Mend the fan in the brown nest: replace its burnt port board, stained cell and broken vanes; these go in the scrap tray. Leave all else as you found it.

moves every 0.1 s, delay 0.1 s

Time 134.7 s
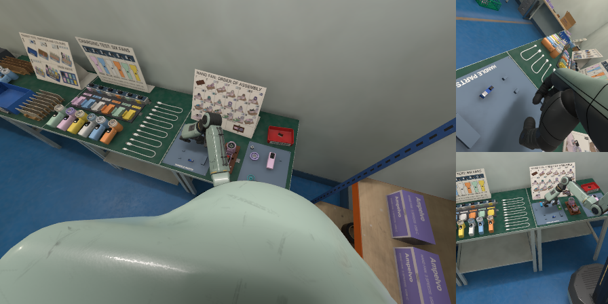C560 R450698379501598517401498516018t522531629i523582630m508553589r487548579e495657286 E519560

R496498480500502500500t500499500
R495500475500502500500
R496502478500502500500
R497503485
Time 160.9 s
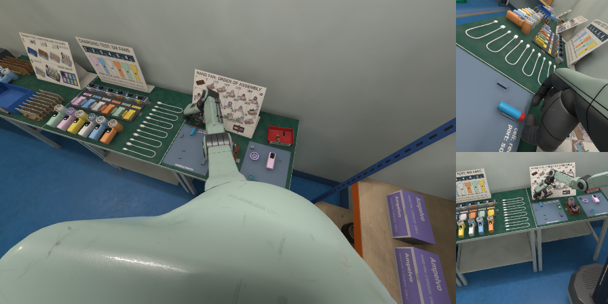C560 R447701415500600500407500538009t522536629i524576631m508552589r487548579e489625325 E519560

R494515486500499500500
R493518484
R495516488500499500500
R497512494
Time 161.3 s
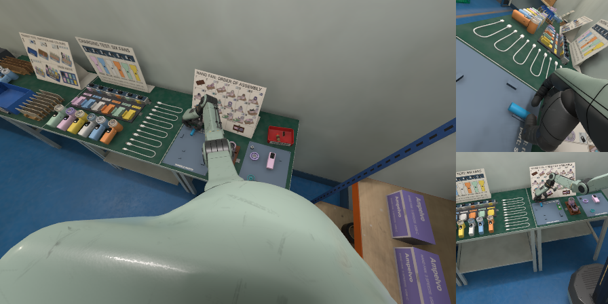C560 R444708410500600500407500536008t522537629i524576631m508552589r487548579e489630321 E519560

R499509498
R500507499
hold
R500501500
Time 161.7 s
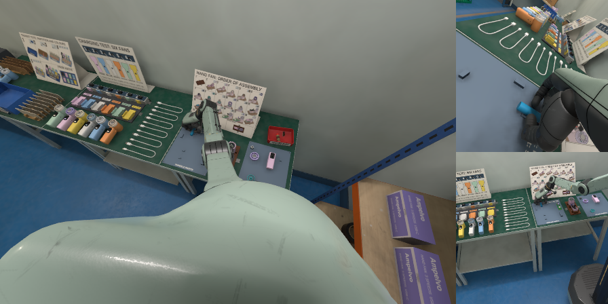C560 R443712408500600500407500536008t522537629i524576631m508552589r487548579e488631321 E519560

hold
R500500500
Rt500499500i500498500
Ri500495500
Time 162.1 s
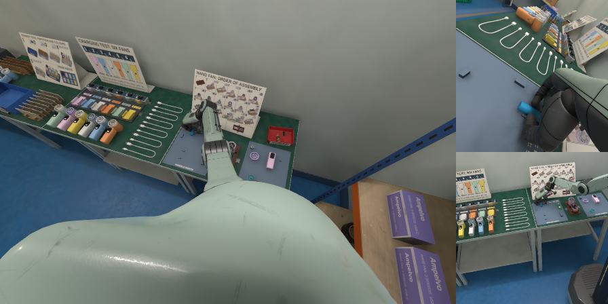C560 R443712408500600500407500536008t522537629i524576631m508552589r487548579e488630321 E519560

hold
Ri501495500
Ri501495500
Ri501495500
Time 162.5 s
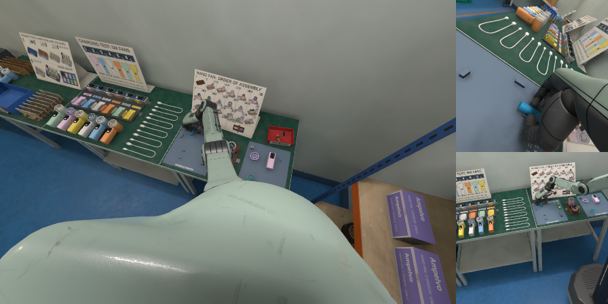C560 R443712408500600500407500536006t522536629i524571631m508552589r487548579e488630321 E519560

Rt500502500i500499499
Rt501505498i501497497m500500498r500501498
Rt501508497i501495496m500500496r500500496
hold
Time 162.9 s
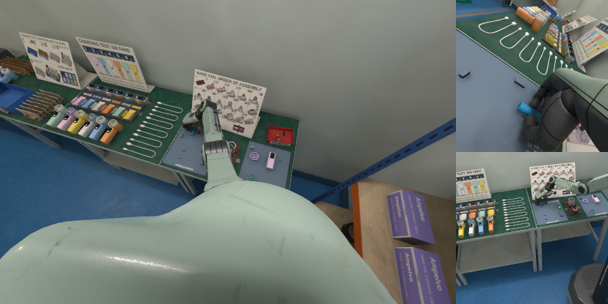C560 R443712408500600500407500536005t522537629i525569631m508552589r487548579e488630321 E519560

Rt501508497i501493496m500500496r500500497
R500497500m500500496r500500497
R500495500m500500496r500500497
R500493500m500500496r500500497
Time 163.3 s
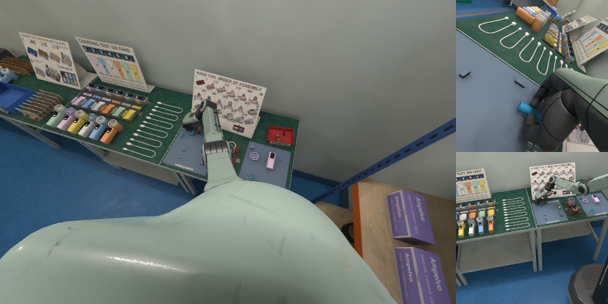C560 R443712408500600500407500536004t522538628i525569631m508552583r487549575e488631321 E519560

R500491499m500500496r500501497
R500486500
R500484500m500501497r500501497
R500489500
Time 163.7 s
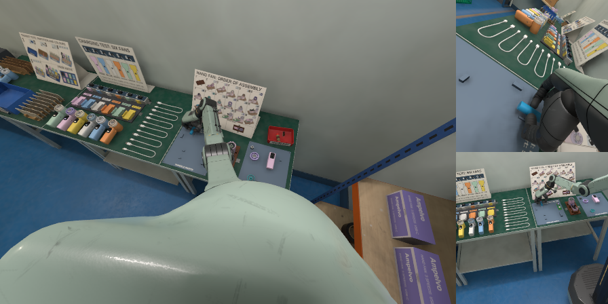C560 R443708408500600500407500536004t522538628i525569631m508552579r487549571e489633319 E519560

hold
Rm500501499r500501498
hold
R501499499
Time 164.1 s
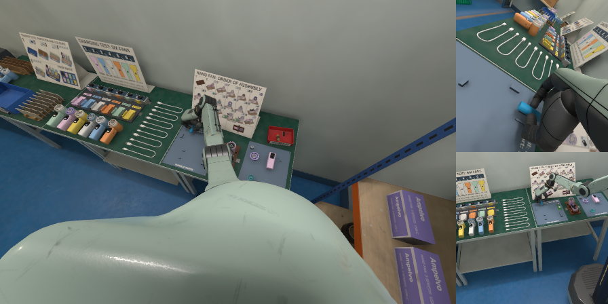C560 R443705408500600500407500536004t522538628i525569631m508554576r487550568e489633318 E519560

R506497494
R511495488
R517493482
R522491477
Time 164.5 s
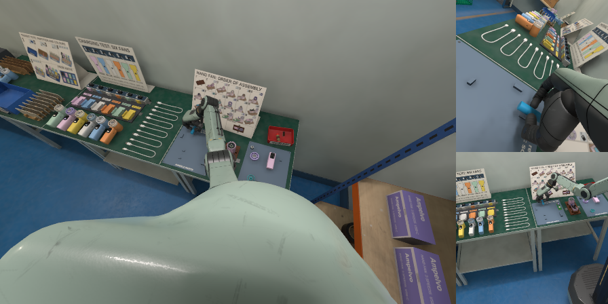C560 R447703404500600500407500536005t522538628i525569631m508554576r487551567e490637315 E519560

R527491472
R531490468
R533490466
R533492465
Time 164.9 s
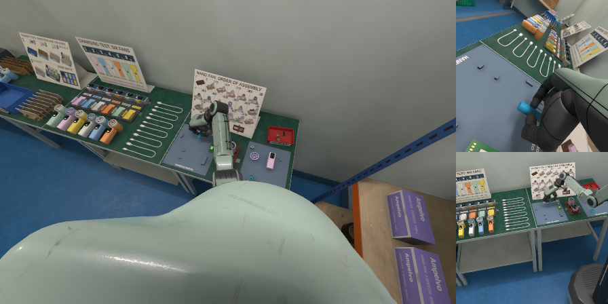C560 R459699391500600501407500536005t522538628i525569630m508554576r487551567e496649301 E519560

R533494465
R534496465498499500500
R534498465
R534500464
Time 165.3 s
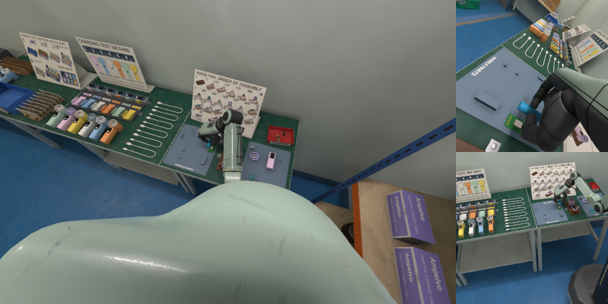C560 R474696375500600501406499535004t522538628i525569630m508554576r487551567e502657287 E519560

R534501464
R533501465
R529502470
R523503477
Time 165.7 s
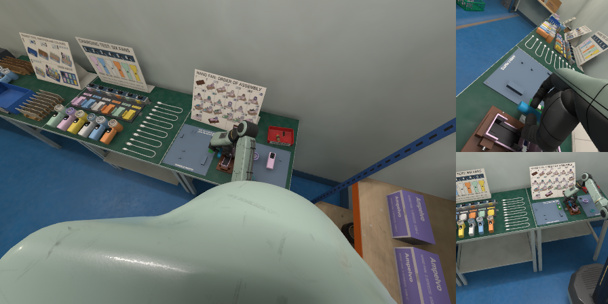C560 R489696360499600501406499535004t522538628i525569630m508554576r487551567e506662273 E519560

R516505485
R509509491
R504509497
R501505499
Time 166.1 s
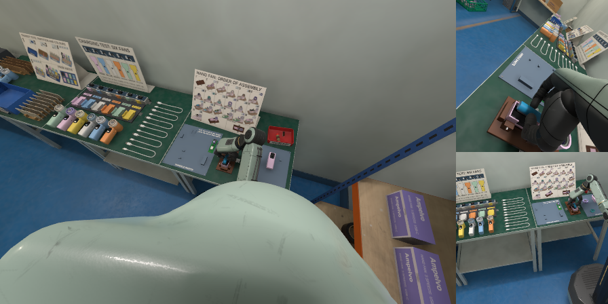C560 R495699353500600500406500535005t522538628i525569631m508554576r487551567e507663267 E519560

hold
hold
R500500500
R500501500500499500500
R500502499500498500500
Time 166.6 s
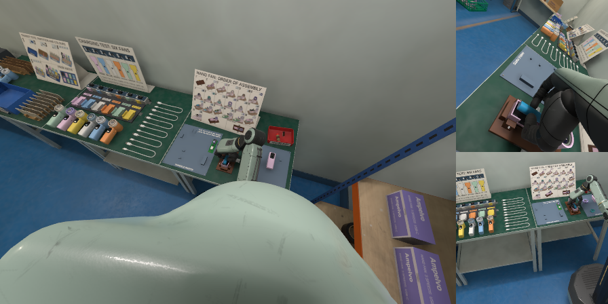C560 R495700353500600500406500535005t522538628i525569631m508554576r487551567e507663267 E519560

R500504499
R500506500
R500507500
R500507500
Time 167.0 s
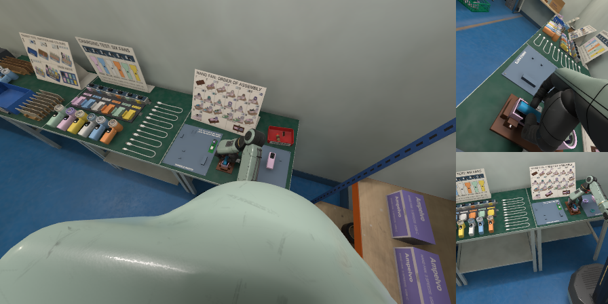C560 R495702353500600499406500534005t522538628i525569631m508554576r487551567e507663267 E519560

R500507500
R500507500
R500507500
R500506500
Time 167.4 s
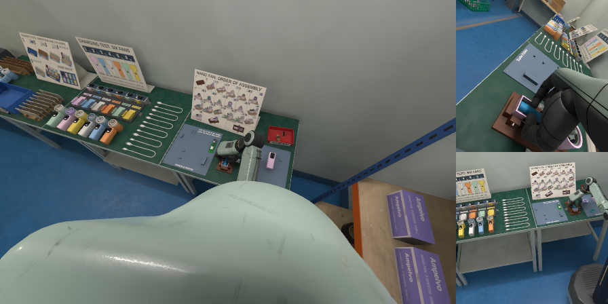C560 R495705353500600499406500534005t522538628i525569631m508554576r487551567e507663266 E519560

R501503500
hold
R500501500
hold
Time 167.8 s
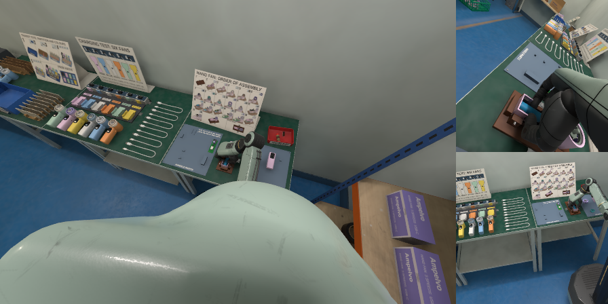C560 R495706353500600499406500534005t523538628i525569630m508554576r487551567e507664266 E519560

Rt500506498i501494498r500501500
Rt500502499i500498499
Rt500499500i500501500r500499500
Rr500499500
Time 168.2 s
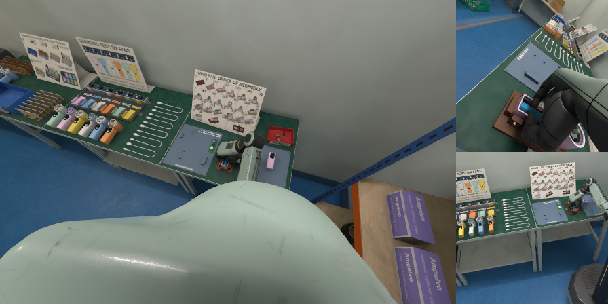C560 R495706353500600499406500534005t523538628i525569630m508554576r487551567e507664266 E519560

Rt500499500i500501500
Rt500499500i500502501
Rt500497500i499504501
Rt500497500
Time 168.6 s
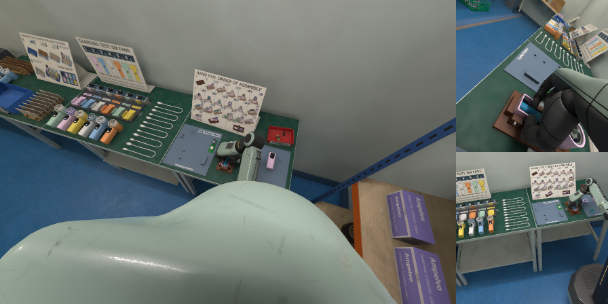C560 R495707353500600499406500534007t522536628i525569630m508554576r487550567e507664266 E519560

Ri499505501
Rt500501500
R500499500t500502500
R500494500t500503500
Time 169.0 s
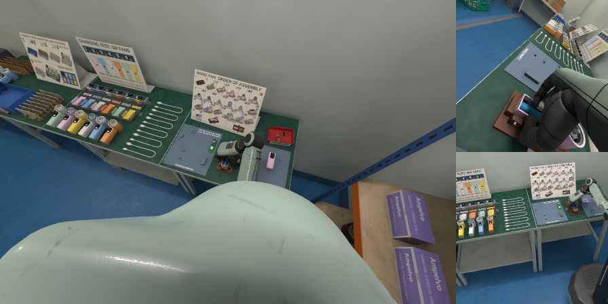C560 R495706353500600499406500534010t522534629i524573630m508554576r487550567e507664266 E519560

R500488500i500501500
R499482501i500501500m500499506r500499505
R498480503t500501500m500500507r500499508
R494485509m500500507r500500508
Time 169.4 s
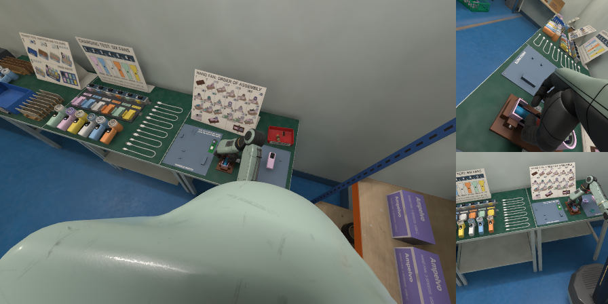C560 R495700354500600500406500534009t522536629i524575631m508553579r487550570e507663267 E519560

R489492516m500500507r500499507
R482496526500501500500m500499506r500499505
R477497534m500499505
R475498537
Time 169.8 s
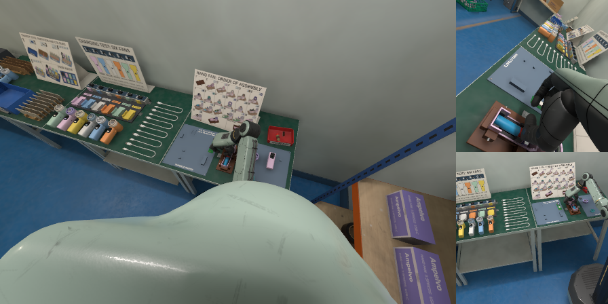C560 R489697363500600499406500534008t522537629i524575631m508553588r487548579e507662274 E519560

R475500536
R478507532501501500500
R482514526
R488517517
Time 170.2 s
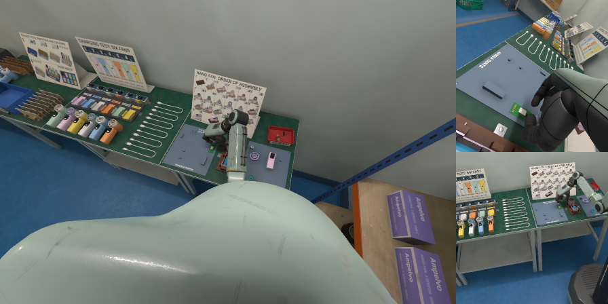C560 R478699377501600499406501535008t522537629i524576631m508552589r487548579e504657287 E519560

R493515510
R498509505
R500503501
hold
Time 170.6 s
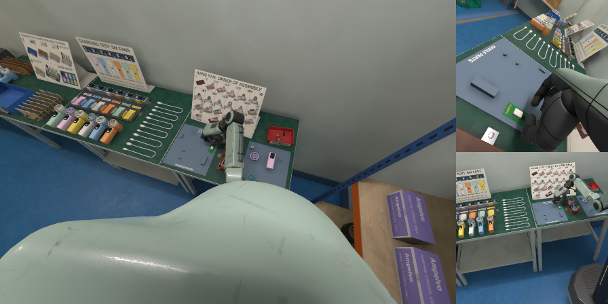C560 R476704382500600499406501535008t522537629i524576631m508552589r487548579e503655291 E519560

hold
R499508497t500501500i500499500
R498515494i500498499
R498517494i500499500
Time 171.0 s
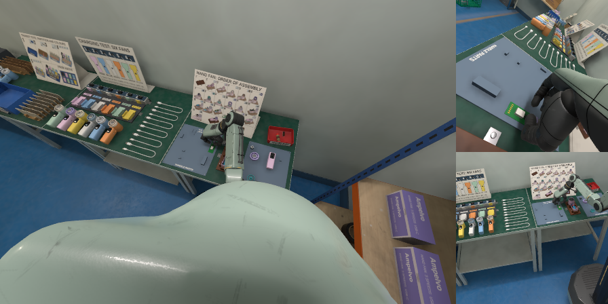C560 R475707381500600500406500535008t522537629i524575631m508552589r487548579e503655290 E519560

R498516495
R499513497
R500509499
R500504500
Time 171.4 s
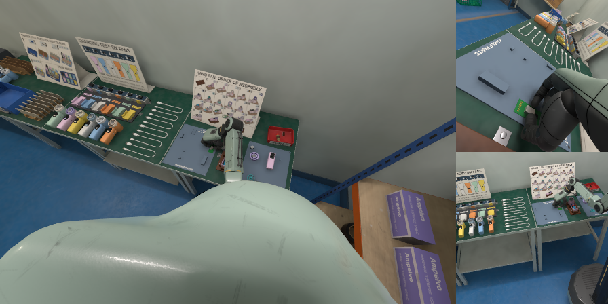C560 R475713379500600500406500535007t523537629i524575631m508552589r487548579e503656288 E519560

R500501500
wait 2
Rt500502500i500497500
Rt500504500i501495500
hold
Rt500499500i501496501
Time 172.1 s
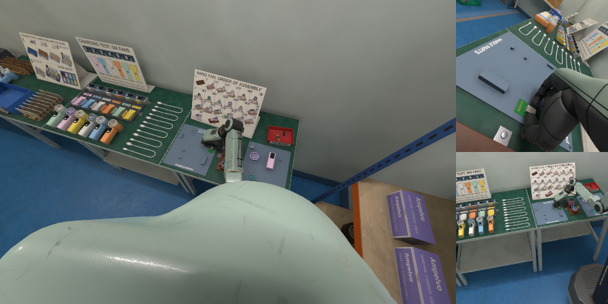C560 R475713379500600500406500535004t523539629i524572630m508552589r487548579e503656287 E519560

Rt500499499i499500500
Rt500502498i500499499m500500499r500500499
Rt500505498i500497498m500500496r500500497
Rt501506498i501496498r500500496
R500499500m500500496
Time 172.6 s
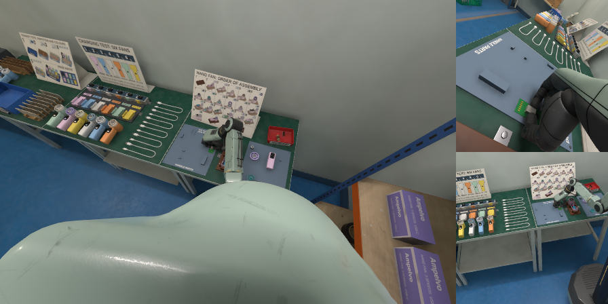C560 R475713379500600500406500535002t522539628i525569630m508552588r487548578e503656287 E519560

R500497500t501505498i501495498m500500496r500500497
R500494500m500500496r500500497
R500491500m500500496r500500497
R500488500t500505499m500500496r500501497
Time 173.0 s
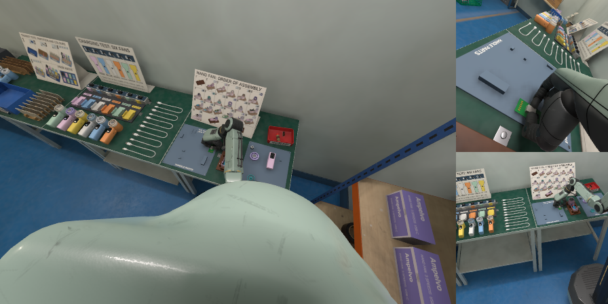C560 R475712379500600500406500535001t523541628i525569630m508553583r487548574e503657287 E519560

R500485500m500500496r500501497
R500487500500500501500
R500493500m500501497r500501497
hold
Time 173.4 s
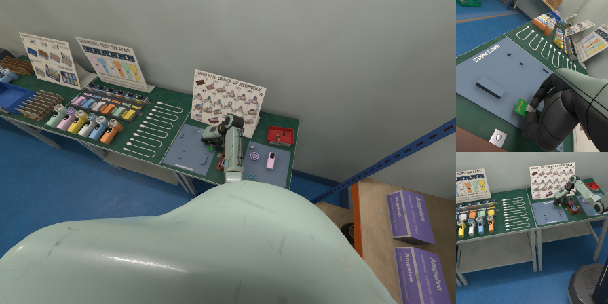C560 R475706379500600500406500535001t522541628i525569630m508553578r487549570e503656287 E519560

hold
Rr500502499
R500496500
R501488499
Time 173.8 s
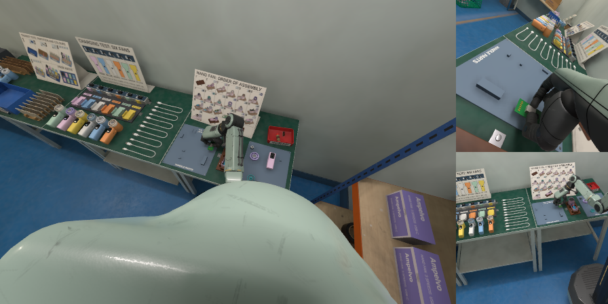C560 R475706379499600500406499535001t522541628i525569630m508554576r487551568e503656288 E519560

R504480495500500499500
R509473489500500498500
R515475482499500498500
R521484475498500497500
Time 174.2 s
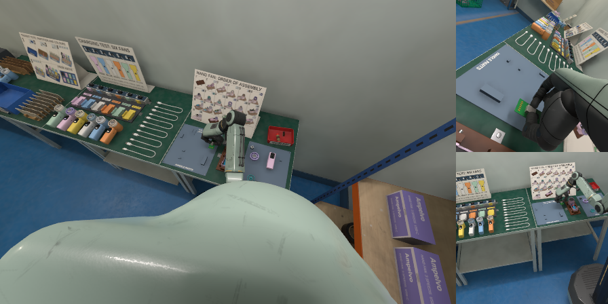C560 R478696376501600501406501535002t522541628i525569630m508554576r487552568e503657286 E519560

R525493469498500496500
R528498465498500495500
R527501466498500495500
R523501472498500496500
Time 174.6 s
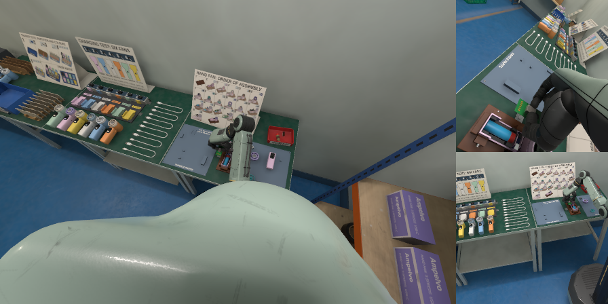C560 R489693361507600499407507535002t522541628i525569630m508554576r487552568e505661277 E519560

R517504480498500497500
R510509488
R506513494
R502515497499500499500
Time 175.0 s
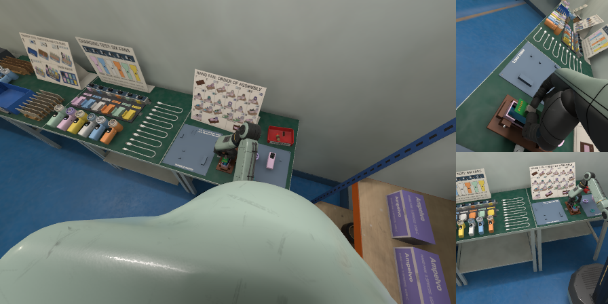C560 R496695354510599498407511536002t522541628i525569630m508554576r487552568e506663269 E519560

R500512499
R500506500
R500503499
hold
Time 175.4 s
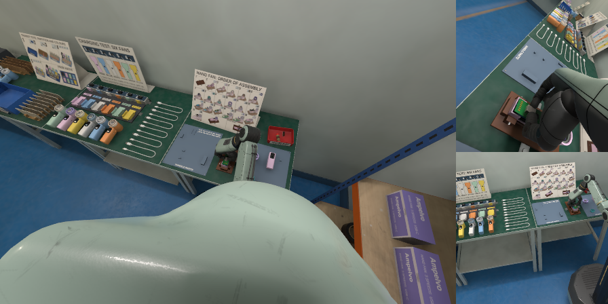C560 R496700353511599497407512536002t522541628i525569630m508554576r487552568e506663268 E519560

R500500500
hold
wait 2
R500501501499500500500
hold
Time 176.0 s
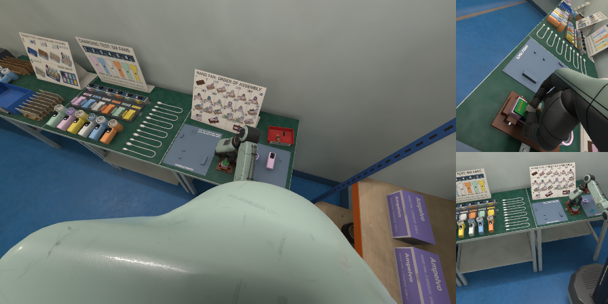C560 R496700353511599497407512536002t522541628i525569630m508554576r487552568e506663268 E519560

R499501501
R499502501
R499502502
R499502501501500500500
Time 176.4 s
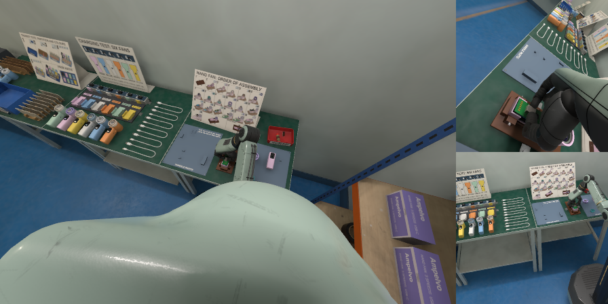C560 R496701354511599496407512535002t522541628i525569630m508554576r487552568e506663268 E519560

R500502500502500500500
R500502500502499500500
R499501500502499501500
R500502500502500504500
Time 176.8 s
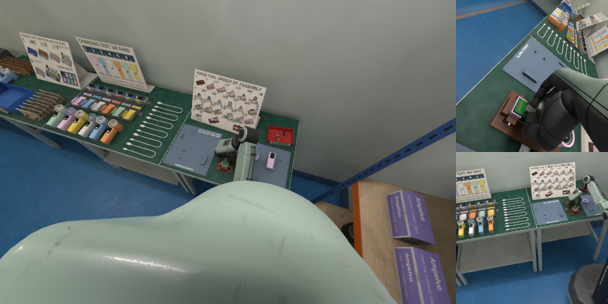C560 R496702354511599499407511535002t522541628i525569630m508554576r487552568e506663267 E519560

R501503499502500507500
R501502499503500509500
R501502499503500509500
R501501500502500505500
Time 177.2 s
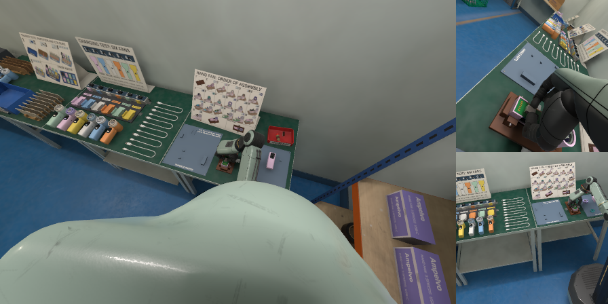C560 R495703354500600503406499535002t522541628i525569630m508554576r487552568e506664265 E519560

hold
hold
hold
Rt500503499i500497498
Rt500501500i500499500
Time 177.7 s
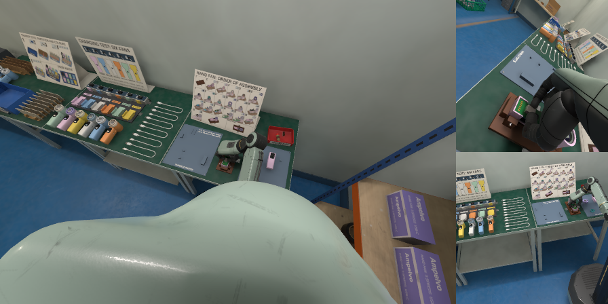C560 R496703354497600504406496535002t522541628i525569630m508554576r487552568e507664264 E519560

Rt500499500i500501500
hold
Rt500499500i500501500
Rt500499500i500501500
Rt500497500i500503500
hold
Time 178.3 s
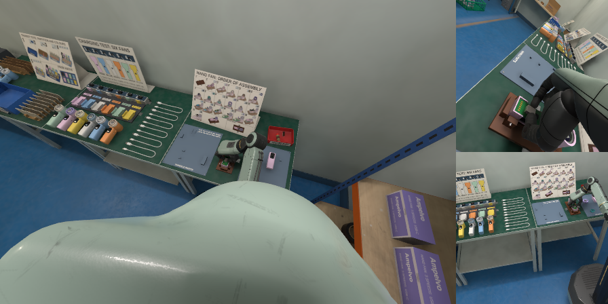C560 R496703354497600504406496535005t522539629i524571630m508554576r487552568e507664264 E519560

Rm500500501r500500501
Rt500501500i499502500m500499506r500498505
R500497500m500500507r500499506
R500491500m500500507r500499506
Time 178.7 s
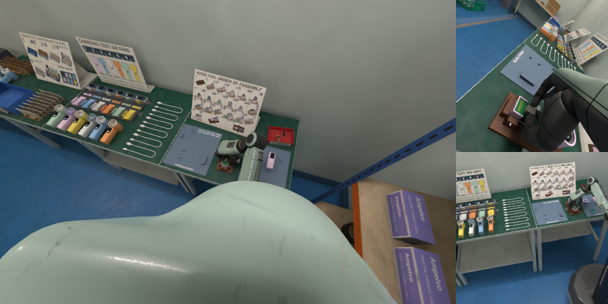C560 R496703354497600504406496535007t522537629i524574630m508553579r487551570e507664264 E519560

R501485502m500500507r500499506
R503482507m500499506r500498505
R505480516499499500500r500498504
R508479526498499499500m500500502
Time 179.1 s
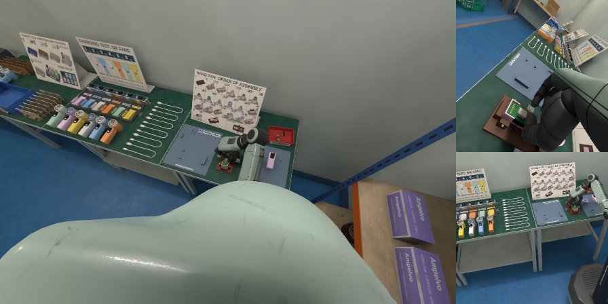C560 R496696356497600504406496535007t522538629i524575630m508552588r487549578e508663267 E519560

R511482534498498499500
R513488539498498499500r500500501
R512494537498498499500
R509499527
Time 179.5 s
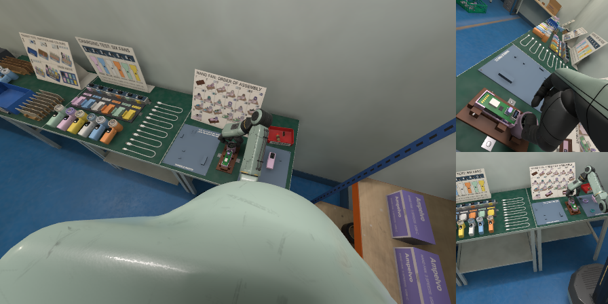C560 R501689372499600500405499532007t522538629i524575630m508552589r487548579e512657284 E519560

R506501516500500499500
R503501508
R501500503501500499500
hold
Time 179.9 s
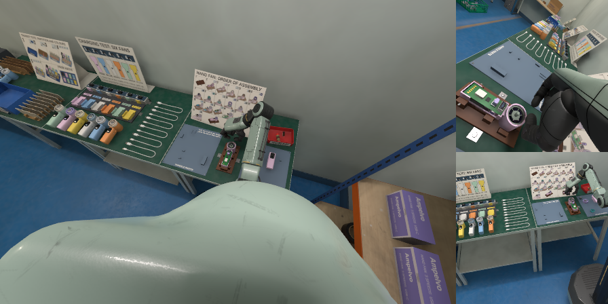C560 R504689378500600499405500532007t522538629i524575630m508552589r487548580e514653293 E519560

hold
hold
R498506494t500502500i500498500
R496513490t500502499i500498499r500500499
R497517491500499500500t500501500i500499500r499500500
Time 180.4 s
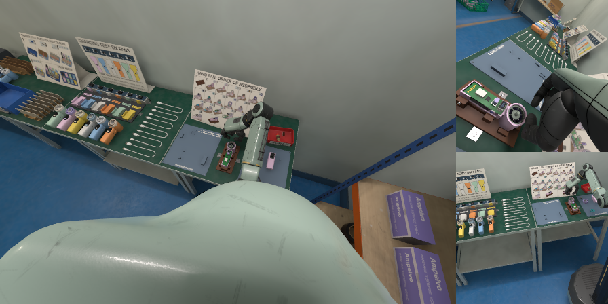C560 R504690377500600500405500532006t522538629i524575630m508552589r487548580e514654292 E519560

R498517495i500499500r499500500
R499515498t500502499i500497499m500500499r500500499
R500510500t500499500i500500501m500500501r501500500
Rt500501499i500498499m499500500
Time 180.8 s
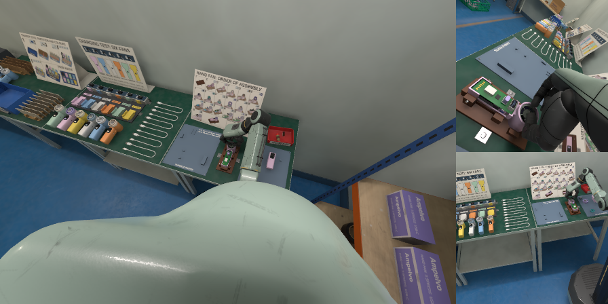C560 R502698375500600500405500531004t522540628i524573630m508552589r486548579e513655288 E519560

Rt500500501i500501501m500500501r500500501
R500500500
hold
Rt500501500i500499500
R500502500t500505500i500495500
R500503500
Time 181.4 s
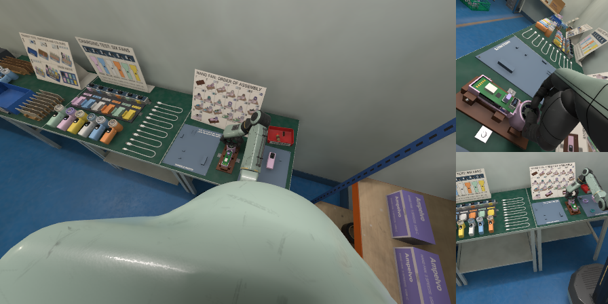C560 R503699375500600500405500531003t522540629i524572630m508552589r486548580e513655288 E519560

Rt500504500i501496500
R500502499t500499500i501496501
Rt500500499i500499500
Rt500503498i500498499m500500498r500500498
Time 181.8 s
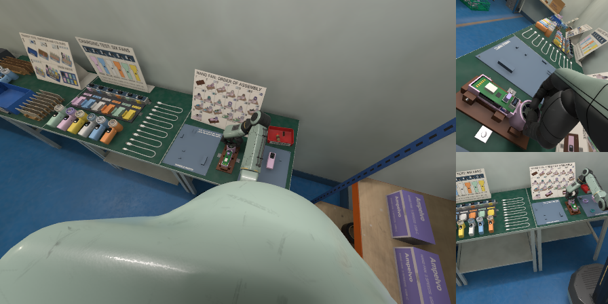C560 R503699375500600500405500531000t522543629i525567631m508552589r486548580e513656288 E519560

R500500500t501506497i501497497m500499496r500500496
R500498500
R500494500t501506498i501495498m500500496r500500496
R500491500m500500496r500500497
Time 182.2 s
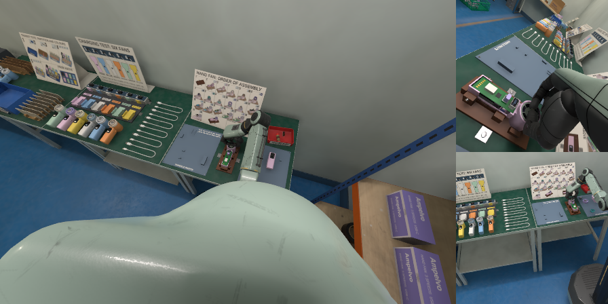C560 R503698375500600500405500531000t522544628i526567630m508552586r486548576e513655288 E519560

R500487500m500500496r500500497
R500485500m500500496r500501497
R500491500m500500496r500501497
R500497500
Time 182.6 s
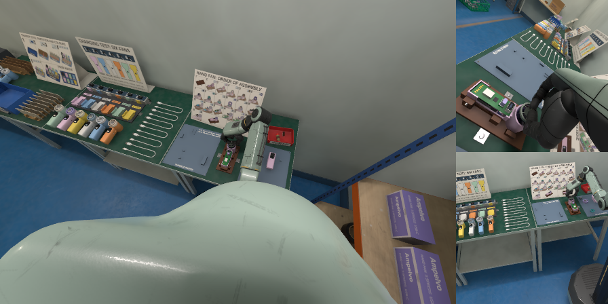C560 R503693375500600500405500531000t522545628i525566630m508552581r486549572e513655289 E519560

Rm500501497r500501497
R500500500
R501500500
R508500502501500499500m500501498r500501498
